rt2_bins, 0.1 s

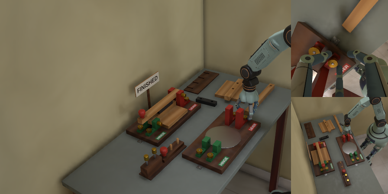R 307 -182 60, 0 -1 -100, -99 14 0, 46, tips 0 -31 146, 27 15 147, -27 15 146. Base. Camera 141 1394 1150, 36 -77 -52, -93 -36 -9

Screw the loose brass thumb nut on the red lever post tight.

0 131 132 127 128 128 130 187 128 129 128 126 127 128 130 127 128 128 128 128
